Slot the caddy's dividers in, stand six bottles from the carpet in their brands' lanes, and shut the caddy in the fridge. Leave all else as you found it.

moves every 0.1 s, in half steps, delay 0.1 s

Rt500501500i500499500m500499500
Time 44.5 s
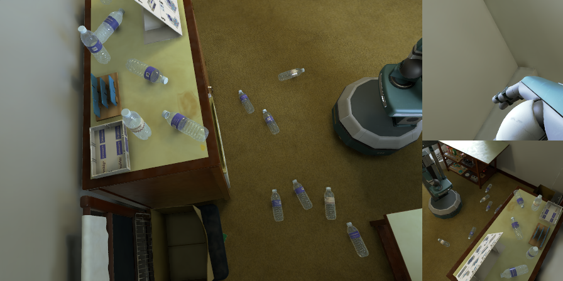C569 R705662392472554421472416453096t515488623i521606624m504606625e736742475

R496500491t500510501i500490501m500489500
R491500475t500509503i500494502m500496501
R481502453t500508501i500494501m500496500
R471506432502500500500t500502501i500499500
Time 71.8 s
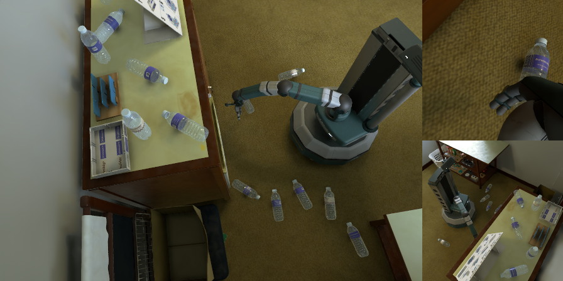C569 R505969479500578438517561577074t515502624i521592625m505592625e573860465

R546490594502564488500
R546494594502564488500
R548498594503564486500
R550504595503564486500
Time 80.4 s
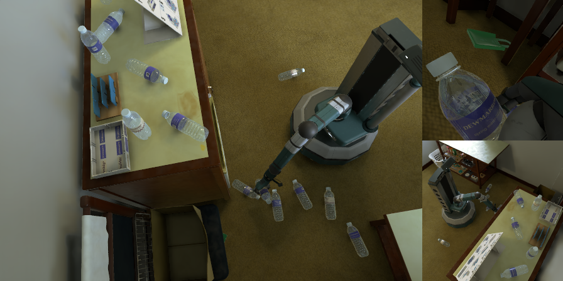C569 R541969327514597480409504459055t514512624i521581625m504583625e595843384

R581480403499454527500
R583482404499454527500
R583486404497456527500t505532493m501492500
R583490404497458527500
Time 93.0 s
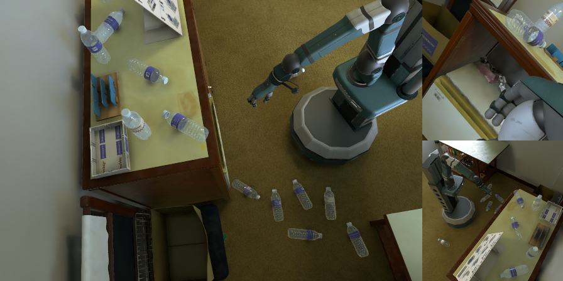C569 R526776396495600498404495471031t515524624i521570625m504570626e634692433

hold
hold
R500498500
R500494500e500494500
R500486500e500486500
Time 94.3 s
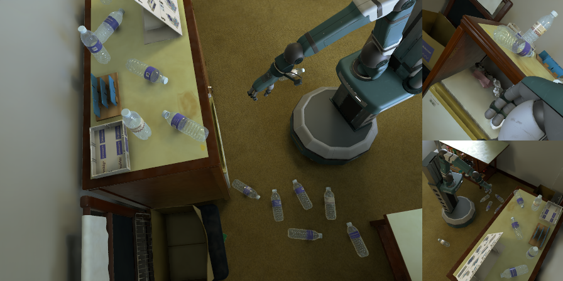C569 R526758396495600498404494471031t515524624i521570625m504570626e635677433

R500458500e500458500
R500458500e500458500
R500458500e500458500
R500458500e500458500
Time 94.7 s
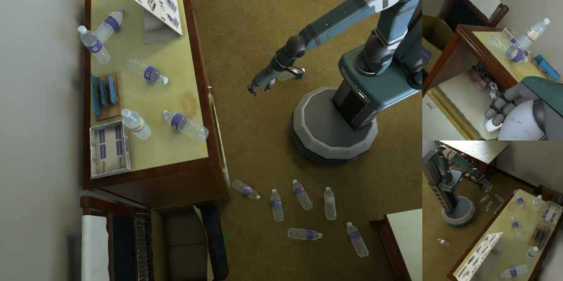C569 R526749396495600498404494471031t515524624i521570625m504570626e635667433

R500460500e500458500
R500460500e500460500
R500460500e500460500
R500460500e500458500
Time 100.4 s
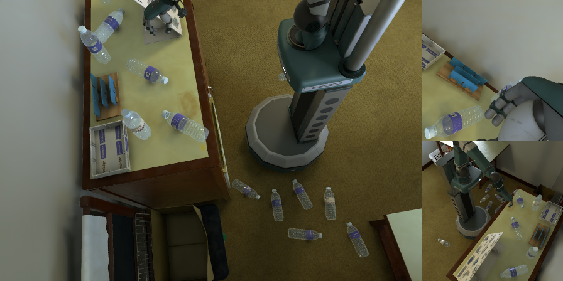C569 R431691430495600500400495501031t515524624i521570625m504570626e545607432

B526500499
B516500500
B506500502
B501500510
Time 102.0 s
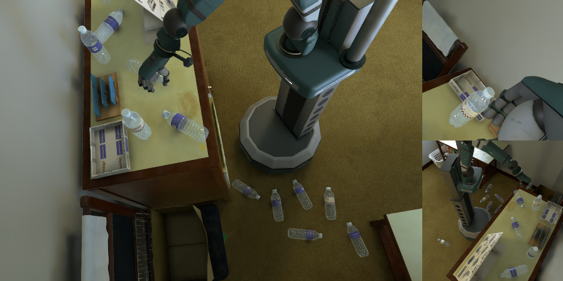C569 R436690372495600498407494463031t515524624i521570625m504570626e540607418

B530500499
B543500499
B547500500
B542500500
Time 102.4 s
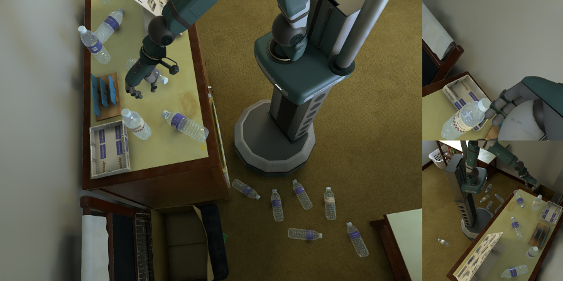C569 R421691364495600498407495463031t515524624i521570625m504570626e526607410

B530500500
B513500500
hold
hold
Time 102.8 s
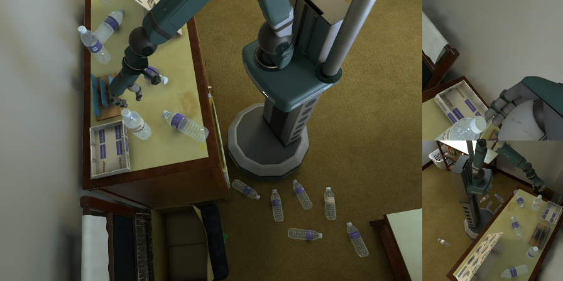C569 R415691361495600498407495463031t515524624i521570625m504570626e519607406

hold
hold
hold
hold
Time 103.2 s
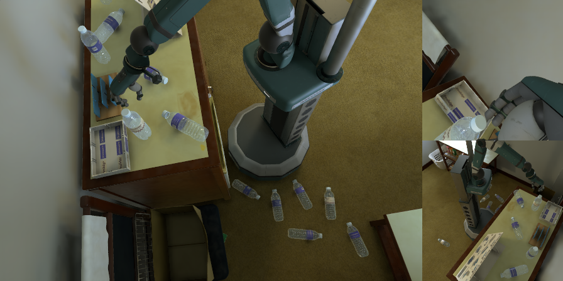C569 R415690361495600498407495463031t515524624i521570625m504570626e520607406

E498500
E481503
E452506
E422510
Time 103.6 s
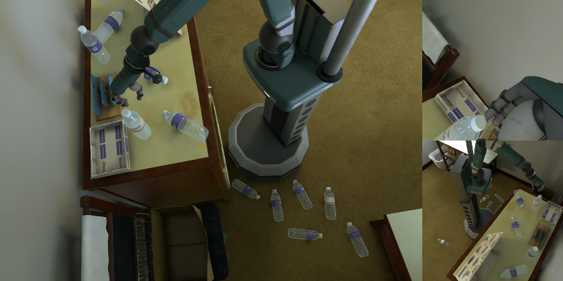C569 R415690361495600498407495463031t515524624i521570625m504570626e520607406

E406512
E412512
E438508
hold
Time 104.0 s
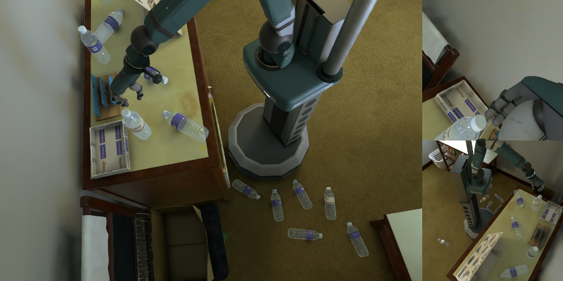C569 R415690361495600498407494463031t515524624i521570625m504570626e520607406

hold
hold
hold
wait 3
R500492500e500492500
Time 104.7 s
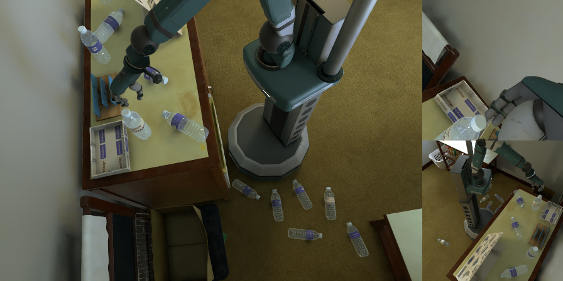C569 R415690361495600498407494463031t515524624i521570625m504570626e520607406

R500478500e500478500
R500462500e500464500
R500452500e502458500
R500450500e502458502
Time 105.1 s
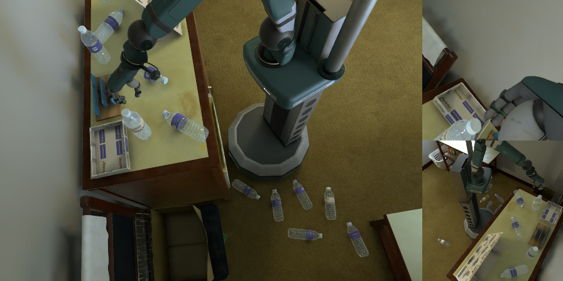C569 R415683361495600498407494463031t515524624i521570625m504570626e520601407

R500454500e502460500
R500466500e498460500
R500484500e496470498
hold
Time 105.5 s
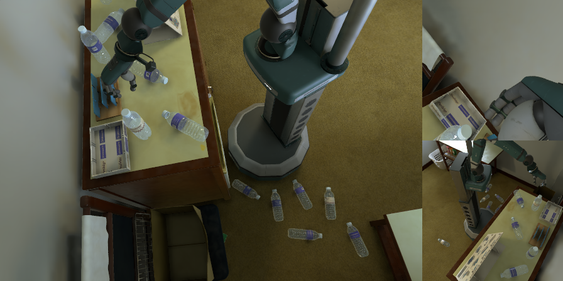C569 R415675361495600498407494463031t515524624i521570625m504570626e520592406

hold
hold
hold
Rt500495500i500496500m500496500
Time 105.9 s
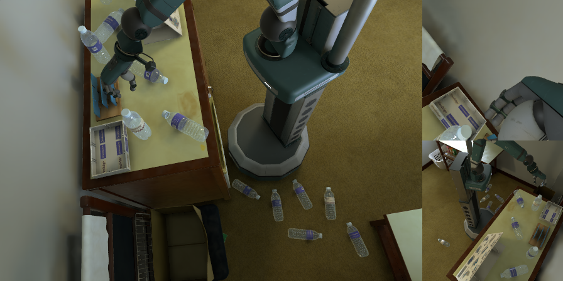C569 R415676361495600498407494463031t515524624i521570625m504570626e520592406

Rt498486500i501491500m500488498
Ri500484495m500485494
Ri500484495m500485493
Ri499485494m501486492
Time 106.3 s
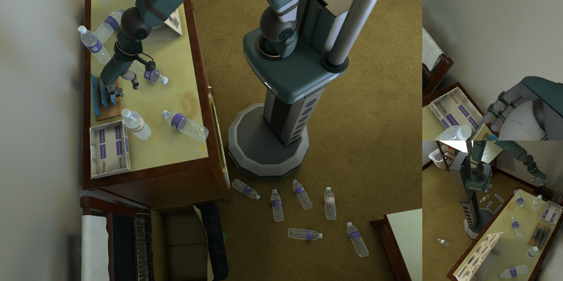C569 R415676361495600498407494463029t513511624i521555622m504555620e520592406

Ri499486492m501487491
Ri499487492m501487490
Ri499491493m500491491
Ri500494494m500494493
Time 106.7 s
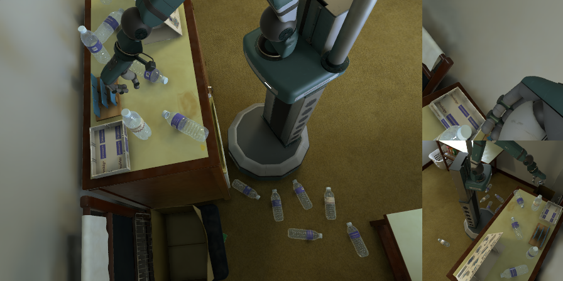C569 R415676361495600498407494463015t513510624i520539613m505540609e520592406

Ri500496495m500498496
Ri500497496
hold
R500502500
R493512492500500498500
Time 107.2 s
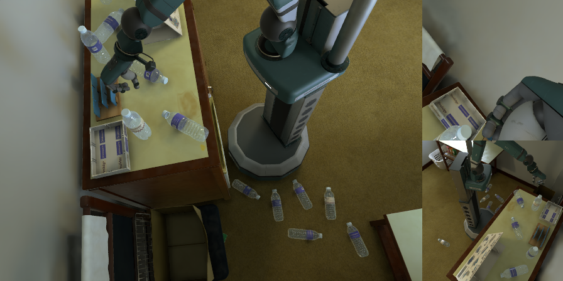C569 R415676361495600498407494463011t513510624i520535607m505538605e520592406

R487526483500500496500
R473546468499500492500
R464566455499502490500
R454582447499502486500
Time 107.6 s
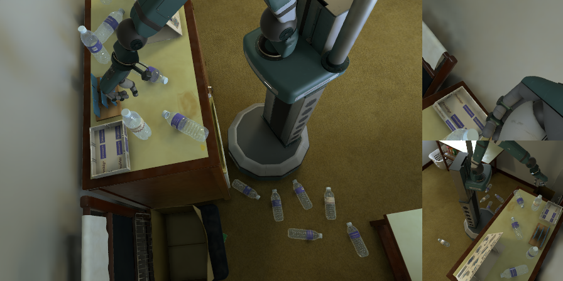C569 R410685354501600498407500464011t513510624i520535607m505538605e509596401

R446590446501504486500
R438594451501506484500
R435594459501508484500
R432596471503508482500
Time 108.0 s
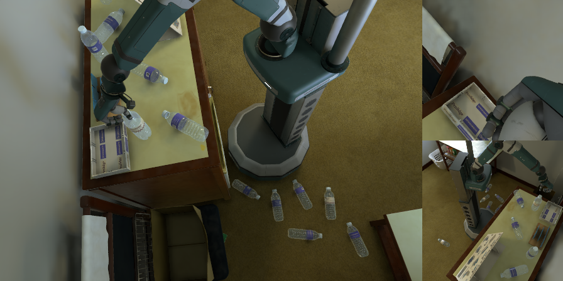C569 R398705344514599498406512467011t513510624i520535607m505538605e488610391

R432598483505510482500
R434602499505512482500
R439604511505512484500
R449598520505512484500
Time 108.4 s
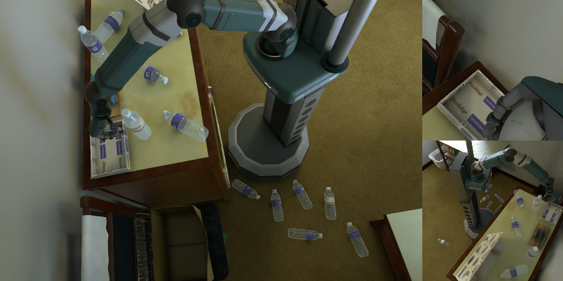C569 R384727343528596501407528476011t513510624i520535607m505538605e469632385

R460586523503510486500
R471564520503508490500
R483542513502504494500
R491520509
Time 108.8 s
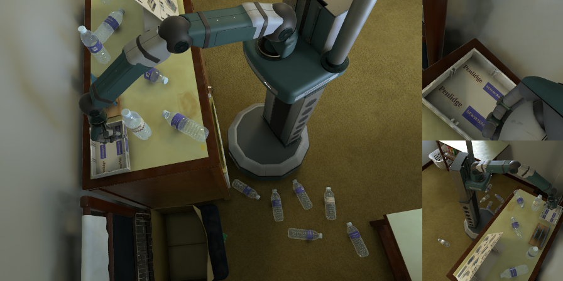C569 R378742346537593501409537482011t513510624i520535607m505538605e461649384

hold
hold
hold
hold
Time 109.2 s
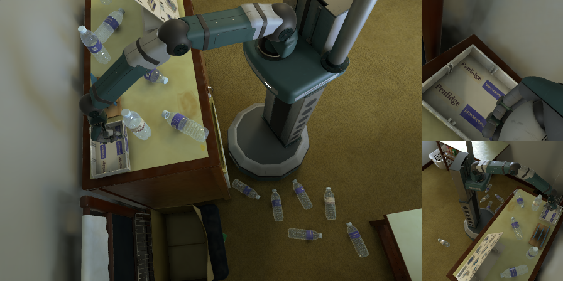C569 R378743347537593501409536482011t513510624i520535607m505538605e461650384

R502508500500502498500
R502518500502502496500
R500530502502500494500
R500540502503500492500
R500544500502502494500
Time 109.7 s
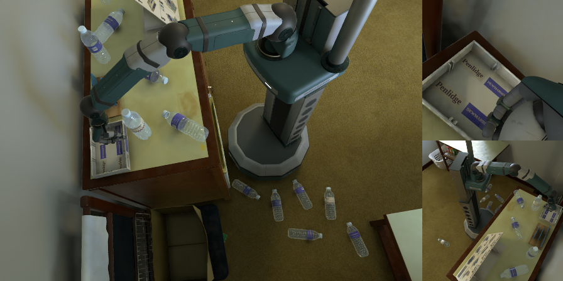C569 R378747347540592502410540483011t513510624i520535607m505538605e459657384

R502542500502502496500
R502536500
R500532500
R500524500
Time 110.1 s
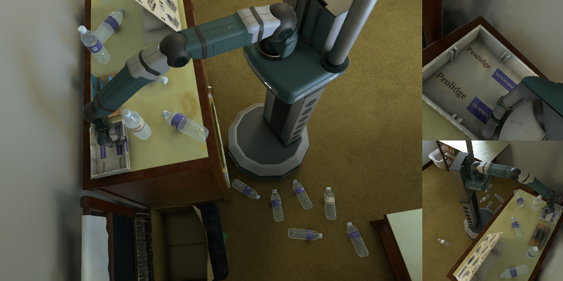C569 R379756347543590503411543484011t513510624i520535607m505538605e458664383

R500514500
hold
hold
hold
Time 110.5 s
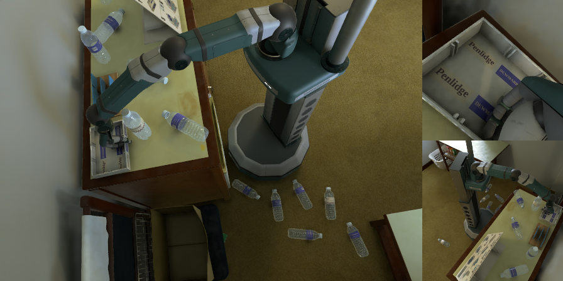C569 R379759347543590503411543484011t513510624i520535607m505538605e458665383

Rt501513502
Rt503525498
Rt505532493
Rt505532491
Rt505531489i499497499
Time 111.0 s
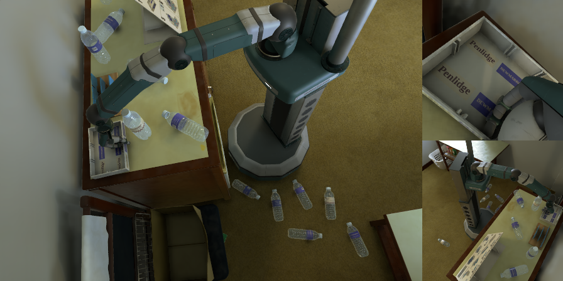C569 R378758347542591502411542484000t515525624i520537608m505538605e458665383

Rt504530488i498495498m500498500
Rt504530487i498492496m500496500
Rm500494500
Ri499491495m500493499
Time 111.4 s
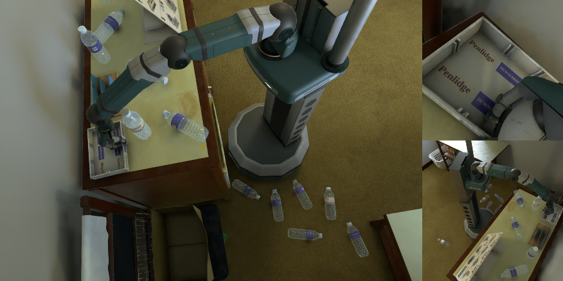C569 R378758347542591502410541484000t515527622i520539610m505539605e458664383

hold
hold
R502496502
R502486502
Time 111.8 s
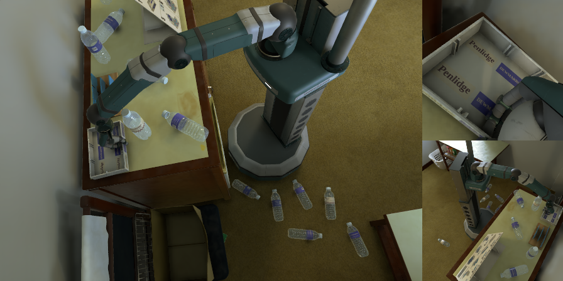C569 R378758347541591502410541484000t515526622i520538610m505539606e458664383

R504468500
R504452502500500498500
R502434506498500506500
R499418514497500512500i500495494m500499497
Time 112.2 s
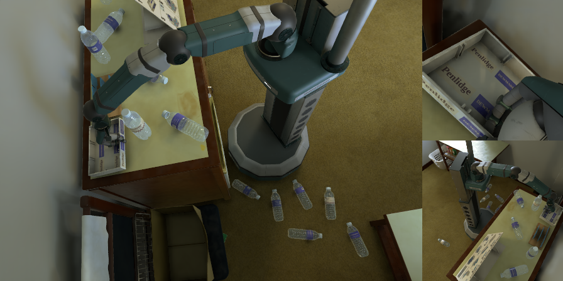C569 R378749348540592502410540483000t516526622i520539612m505539608e460655384

R498404530495500518500i500493493m501498495
R498400548494500523500i500491491
R501402568494504525500i499489490m501493491
R505410586496508522500m501491490
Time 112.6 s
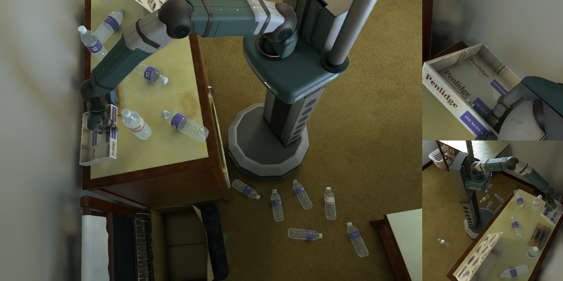C569 R378728358525597498404524483000t516528622i520541612m505542607e467631391

R512424597497512516500t502529487i498489490m500491491
R518436605497516512500
R531452610497518510500
R545466613498520506500
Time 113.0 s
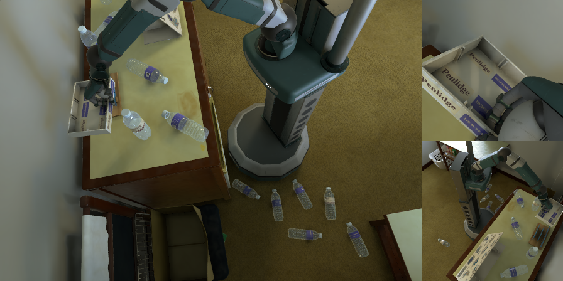C569 R381714379514599493401513494000t516528622i520541611m505541606e478615402

R557478612500518504500
R564490605500516502500
R576504598502514500500
R584512594504512498500
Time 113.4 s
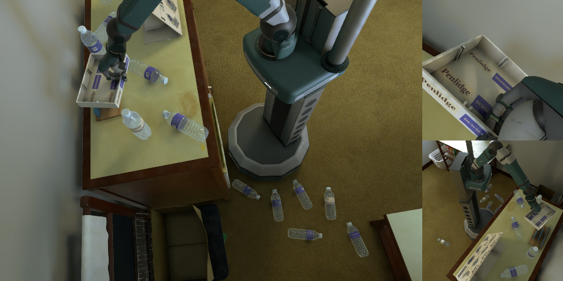C569 R395712401511599492401511507000t516528622i520541611m505541606e490605411

R591520587506510498500
R595524583506508498500
R596528577506508496500
R598530573506506494500
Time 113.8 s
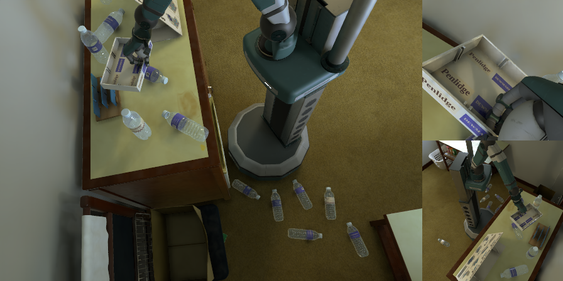C569 R416717419512599494402512514000t516528622i520541611m505541606e500599416

R593530567506506496500
R583526560506506496500
R562520545504506496500
R539512531
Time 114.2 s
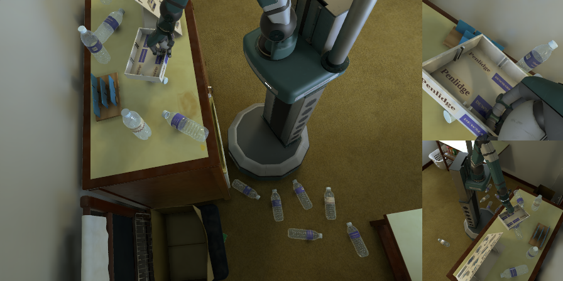C569 R433723431514599497403515519000t516528622i520541611m505541606e506596420

R520506519502502498500
hold
hold
hold
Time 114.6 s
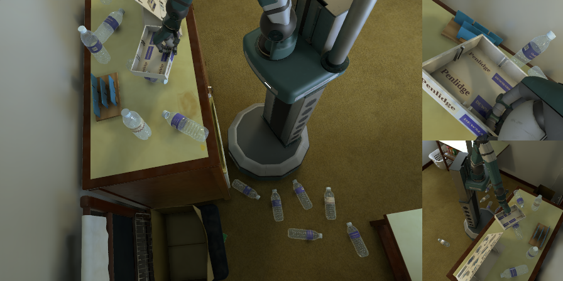C569 R436724433516599498403516520000t516528622i520541611m505541606e507596420

B499500500
B491500500
B477500499
B462500499
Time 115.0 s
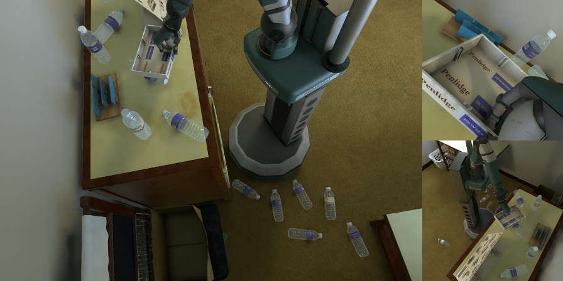C569 R439724435516599498403516520000t516528622i520541611m505541606e511596422

R508496503500500504500i499493495m500495499 B451500499
Ri500490493m501493498 B447500499
R500498498i500490492m501492498 B450500499
Ri501489491 B459500499
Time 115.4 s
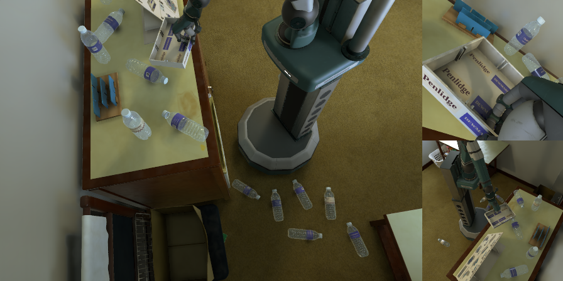C569 R459724446515599498403515521000t516528622i520541612m505541609e530596433

Ri500489490m501491494 B473500499
Rm500490490
hold
hold
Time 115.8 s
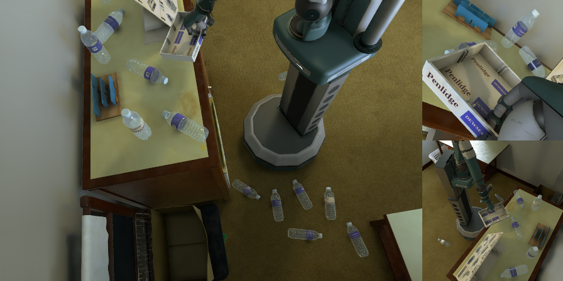C569 R464724449515599498403515521000t516527622i520541611m505541609e536596436

hold
hold
hold
hold
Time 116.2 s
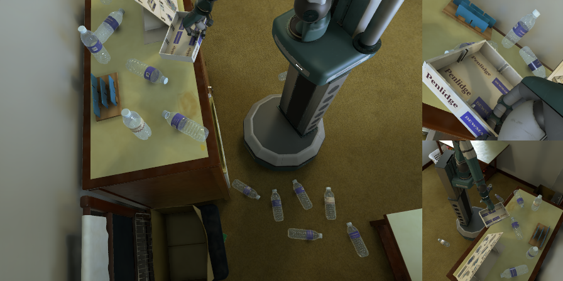C569 R464724450515599498403515521000t516527622i520541611m505541609e536596436

R500506500
R502516500500498498500
R500530498502496496500
R498542496501494494500
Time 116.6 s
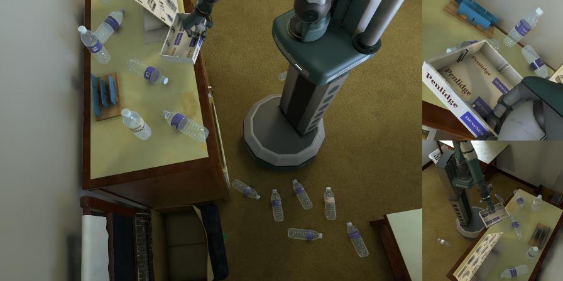C569 R465728449517599498403517519000t516527622i520541611m505541609e532598437

R498552496501494494500
R500556496501492494500
R500558496501492492500
R500558496501492492500
